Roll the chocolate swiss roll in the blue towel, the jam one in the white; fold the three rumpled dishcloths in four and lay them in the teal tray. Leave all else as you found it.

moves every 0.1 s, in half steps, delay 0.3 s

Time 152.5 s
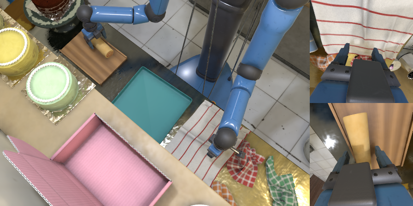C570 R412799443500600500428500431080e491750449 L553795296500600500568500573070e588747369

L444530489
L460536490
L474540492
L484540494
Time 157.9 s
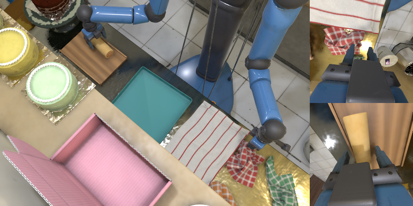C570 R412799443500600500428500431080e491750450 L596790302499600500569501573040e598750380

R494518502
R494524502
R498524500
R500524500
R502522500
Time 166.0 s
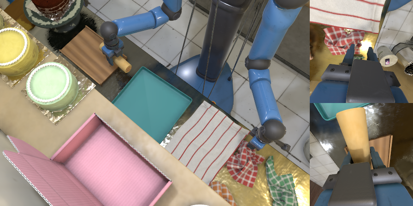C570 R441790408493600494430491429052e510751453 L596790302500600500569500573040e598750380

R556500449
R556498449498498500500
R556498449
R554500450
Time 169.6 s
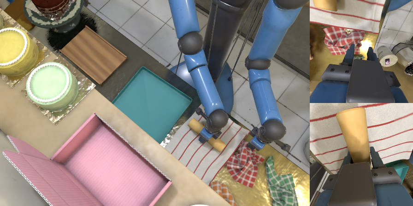C570 R547805313491599492433488427052e528725391 L596790302500600500569500573040e598750380

hold
R500500500
R500506500
R500510500
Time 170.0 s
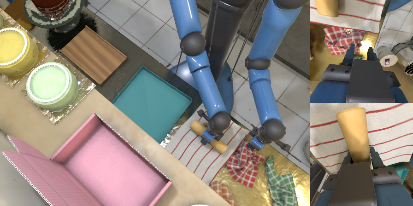C570 R548805311491599491433488427052e529723388 L596790302500600500569500573040e598750380

R500512500
R500512500
R500510502
R500508500
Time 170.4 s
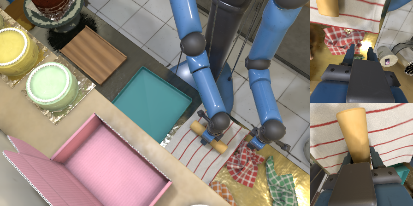C570 R548807311491599491433488427052e529722388 L596790302500600500569500573040e598750380

R500504500
hold
R500500500
hold
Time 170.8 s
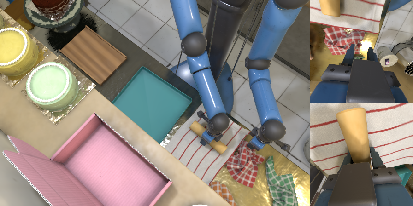C570 R548810311491599491433488427052e530720386 L596790302500600500569500573040e598750380

hold
R500498502500500500518
hold
hold
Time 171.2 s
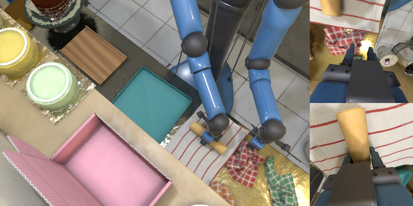C570 R548810311491599491433488427052e530719385 L596790302500600500569500573040e598750380

hold
hold
R500500500
hold
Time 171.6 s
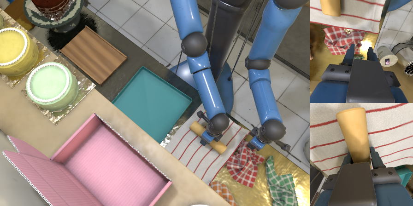C570 R548810311491599491433488427052e530719386 L596790302500600500569500573040e598750380

hold
hold
R502490502
R502480502
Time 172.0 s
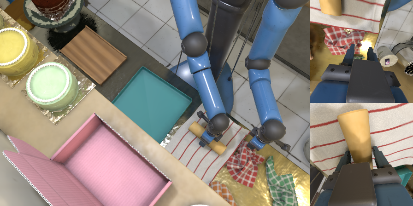C570 R548810311491599491433488427070e530719385 L596790302500600500569500573040e598750380

R502470504
R502462506
R502462506
R502462504
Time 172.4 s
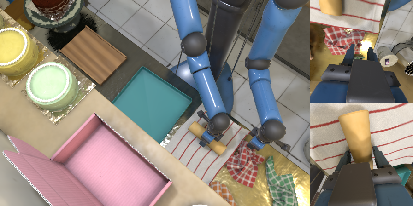C570 R548808311491599491433488427070e529721387 L596790302500600500569500573040e598750380

R502464504
R502468504
R502474504
R502482502
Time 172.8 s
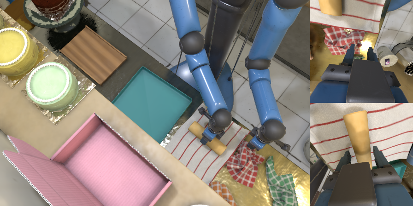C570 R549800312491599491433488427070e528726391 L596790302500600500569500573040e598750380

R500492502
R500496500
hold
hold
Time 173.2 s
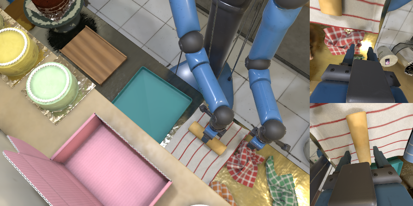C570 R549794313491599491433488427070e528727393 L596790302500600500569500573040e598750380

R498500514500500500470 L494502510
R498500530502500498500 L488504520
R496500544 L482508528
R496498552504500496500 L480510532
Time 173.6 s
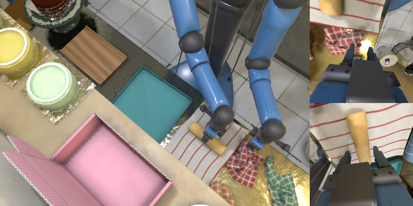C570 R549794313491599491433488427070e528727393 L596790302500600500569500573040e598750380

R499500556504502496500 L478514532
R500500554504502496500 L480516530
R502502552504500496500 L482520528
R504502550504500496500 L484522524
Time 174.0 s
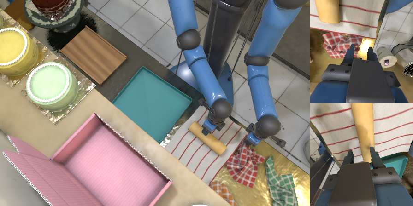C570 R549793322493600493432490427044e526734401 L593792308500600500569500573040e598751386

R506508552504502494500 L486522522500502500500
R508514554502500494500 L488522520
R510522554500500494500 L490524518
R510528548500500494500 L490526516
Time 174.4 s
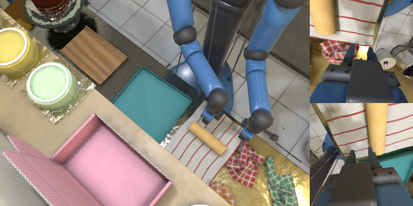C570 R549794333496600495432494427040e523740410 L589796314500600500569500573040e599751392

R508534534500500494500 L492530514
R508536522502500494500 L494532512
R506540512 L496532508
R504540504 L496530506
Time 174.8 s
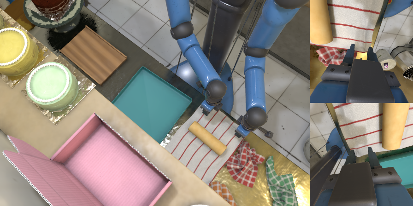C570 R551798345501600496431498428040e520745420 L586801318500600500569500572040e599751397

R502534502 L498524504
R500526502 L498516504
L500508502
R500502500
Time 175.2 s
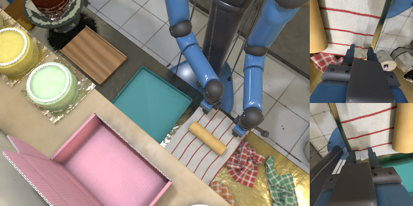C570 R553807348503600497431500428040e519746423 L585808320500600500569500572040e600751399

L500498500
R500500500
hold
hold
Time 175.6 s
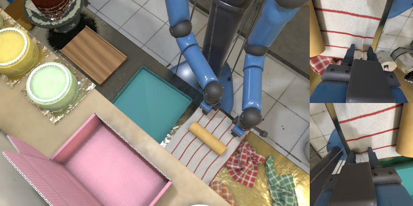C570 R553810348503600497431500428040e519746423 L585811321500600500569500572040e600751399

R500500500 L500500500
R500502500 L500504500
R500504500 L500506500
L500504500
R500500500500500500480 L500502500500500500480
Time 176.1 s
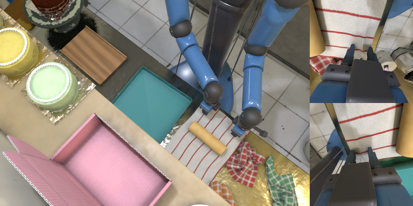C570 R553811348503600497431500428040e519746423 L585811320500600500569500572040e600751399

L500502500
L500504500
hold
hold
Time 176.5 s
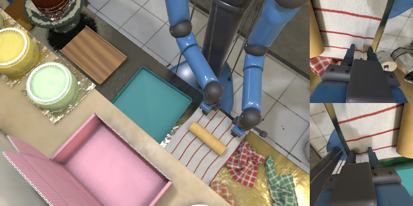C570 R553811348504600497431500428040e519746423 L585812320500600500569500572040e600751399

R500502500 L500506500
R500504500
R500504500
L500504500
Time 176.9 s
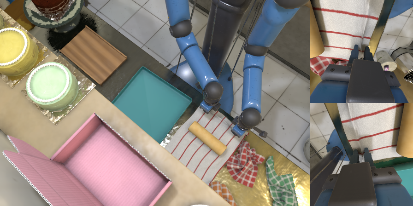C570 R553811348504600497431500428020e519746423 L585812320500600500569500572020e600751399

R500502498
hold
R500504500
hold
L500506500
hold
